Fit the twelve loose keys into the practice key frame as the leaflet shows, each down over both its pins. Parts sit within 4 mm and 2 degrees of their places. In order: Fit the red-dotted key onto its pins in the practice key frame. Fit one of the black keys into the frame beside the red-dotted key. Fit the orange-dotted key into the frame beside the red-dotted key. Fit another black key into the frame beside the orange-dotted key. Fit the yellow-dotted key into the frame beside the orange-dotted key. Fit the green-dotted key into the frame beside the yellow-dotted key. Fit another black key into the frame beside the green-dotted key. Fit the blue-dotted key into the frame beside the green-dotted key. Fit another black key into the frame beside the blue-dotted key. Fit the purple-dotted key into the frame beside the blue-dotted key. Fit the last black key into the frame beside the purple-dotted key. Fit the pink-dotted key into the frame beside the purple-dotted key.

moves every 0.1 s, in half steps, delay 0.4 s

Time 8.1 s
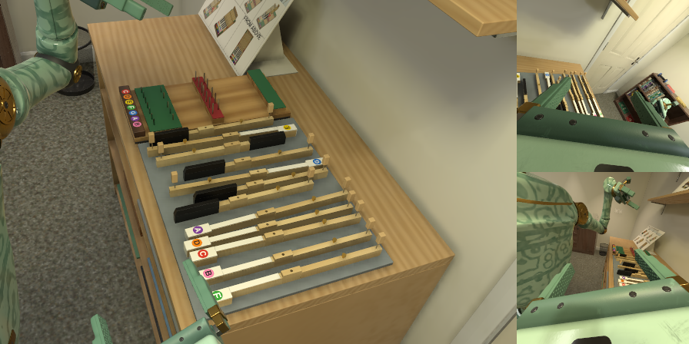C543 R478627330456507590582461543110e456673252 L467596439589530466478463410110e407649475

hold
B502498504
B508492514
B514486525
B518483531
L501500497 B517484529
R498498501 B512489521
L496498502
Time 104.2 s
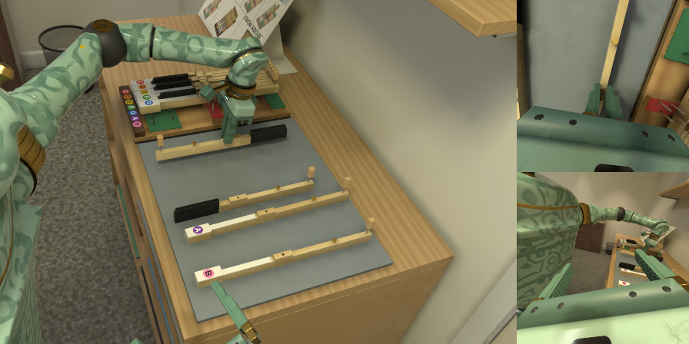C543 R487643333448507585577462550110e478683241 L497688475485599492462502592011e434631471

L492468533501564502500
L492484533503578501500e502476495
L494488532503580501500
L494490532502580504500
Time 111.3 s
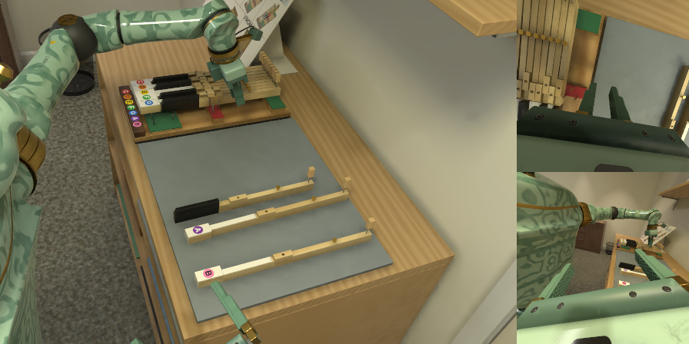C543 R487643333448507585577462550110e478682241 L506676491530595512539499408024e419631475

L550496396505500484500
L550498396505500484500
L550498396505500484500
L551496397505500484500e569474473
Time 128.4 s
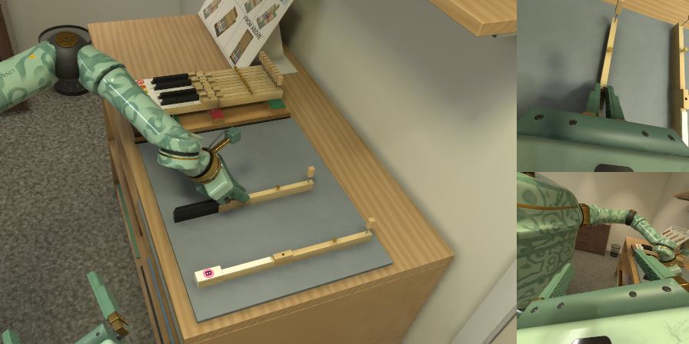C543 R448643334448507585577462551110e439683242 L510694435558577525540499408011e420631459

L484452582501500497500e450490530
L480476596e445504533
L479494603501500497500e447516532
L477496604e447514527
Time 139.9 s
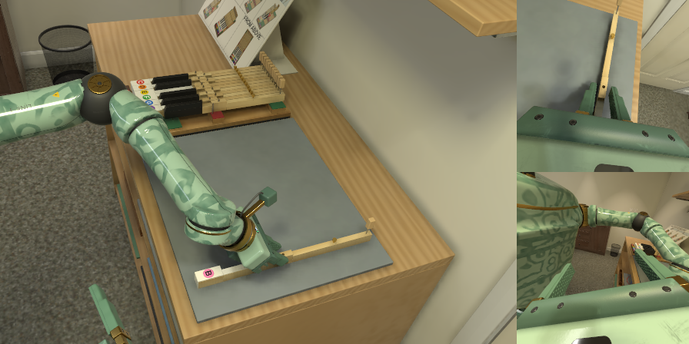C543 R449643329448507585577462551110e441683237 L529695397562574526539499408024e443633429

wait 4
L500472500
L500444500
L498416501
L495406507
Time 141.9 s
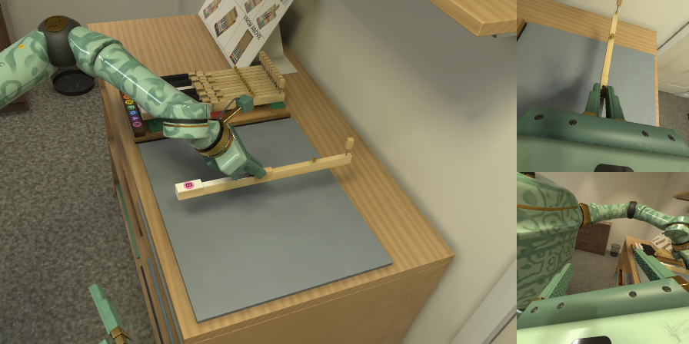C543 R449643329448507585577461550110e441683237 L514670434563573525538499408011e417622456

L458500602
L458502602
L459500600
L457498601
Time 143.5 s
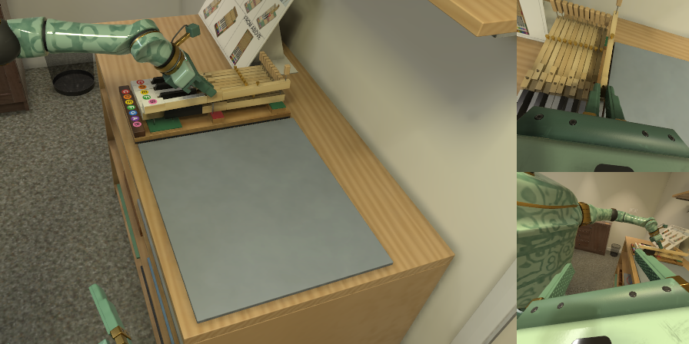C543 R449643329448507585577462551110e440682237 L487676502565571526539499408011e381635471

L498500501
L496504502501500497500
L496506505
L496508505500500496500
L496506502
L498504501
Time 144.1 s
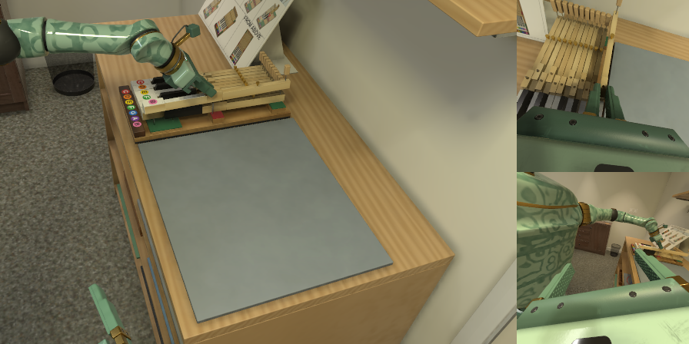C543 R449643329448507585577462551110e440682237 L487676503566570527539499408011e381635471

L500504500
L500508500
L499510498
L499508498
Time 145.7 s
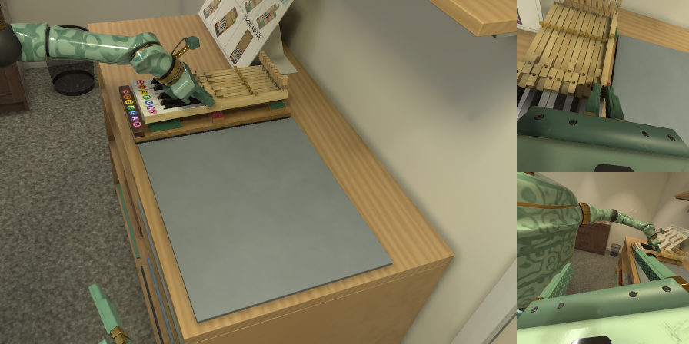C543 R449643329448507585577462551110e440682237 L487685504565571525538498408011e382636471

L499500498
hold
L499498498500500500510
L500498500500500500507
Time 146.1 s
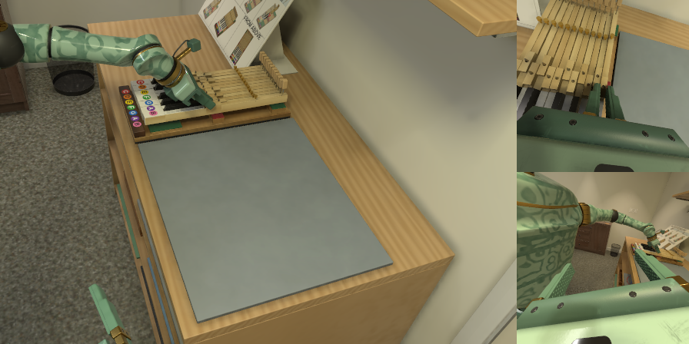C543 R449643329448507585577462551110e440682237 L487686504564572525538498408011e383636471

hold
hold
hold
hold
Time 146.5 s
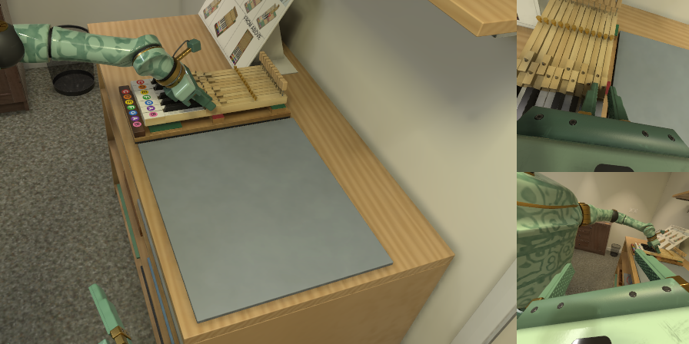C543 R449643329448507585577462551110e440682237 L487686504564572525538498408019e383636471

L497474499
L497446499
L495420494
L491406487500500500540
L481406472500500500540
L469412453500500500540
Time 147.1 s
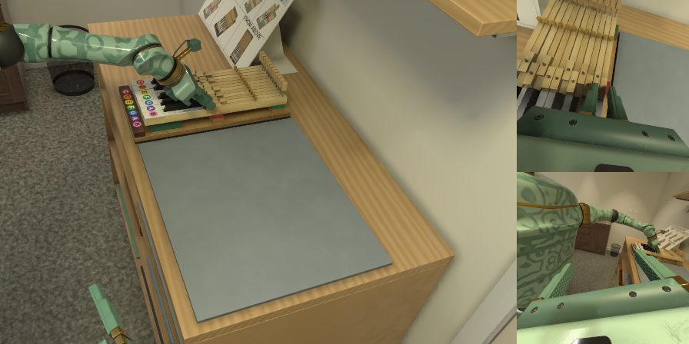C543 R449643329448507585577462551110e441682237 L487683504564572525538498408018e382636471

L460424440500500500540
L458436436500500500540
L464452444500500500522
L474466457
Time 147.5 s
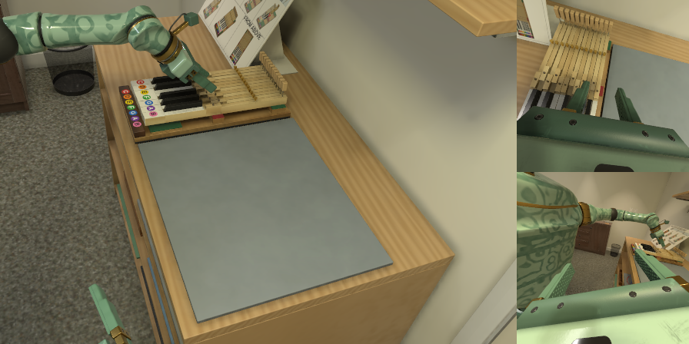C543 R449643329448507585577462551110e440682237 L484665499564572525538498407058e377634472

L485482476
L495492491
hold
hold
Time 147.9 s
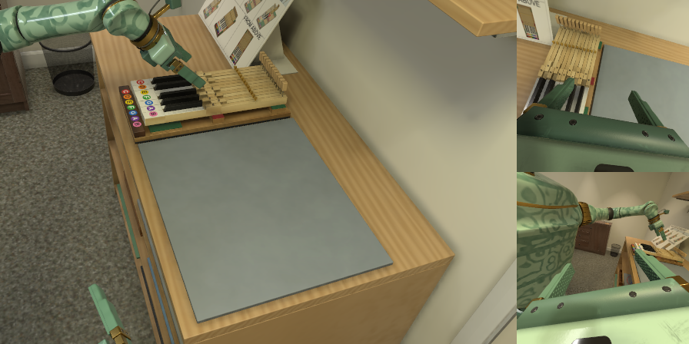C543 R449643329448507585577462551110e440682237 L476653487565572525538499407110e372635472

hold
hold
hold
hold
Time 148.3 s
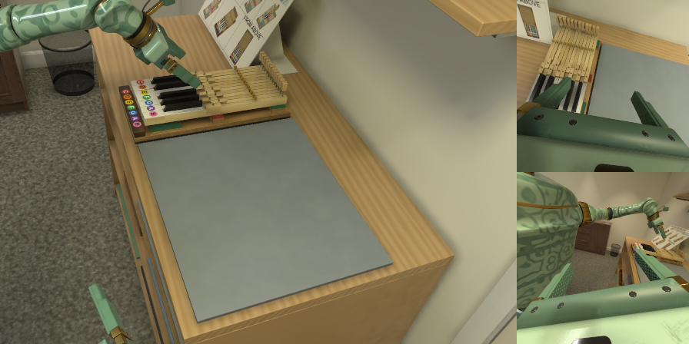C543 R449643329448507585577462551110e441682237 L475651486565572525538498407110e372635472

hold
hold
hold
hold
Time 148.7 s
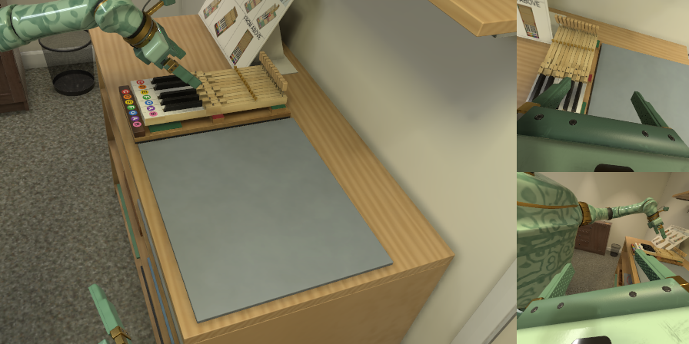C543 R449643329448507585577462551110e440682237 L475651486565572525538498407110e372635472

hold
hold
hold
hold
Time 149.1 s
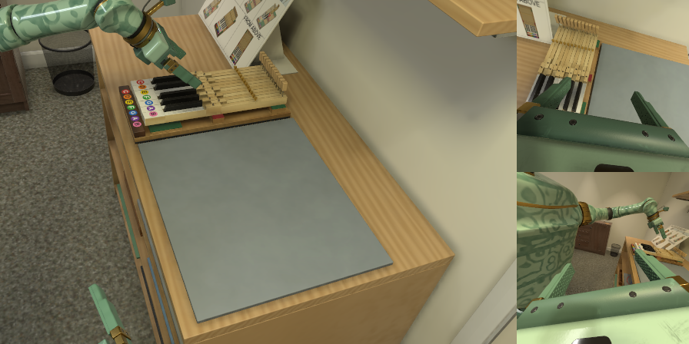C543 R449643329448507585577462551110e440682237 L475651486565572525538498407110e372635472

done
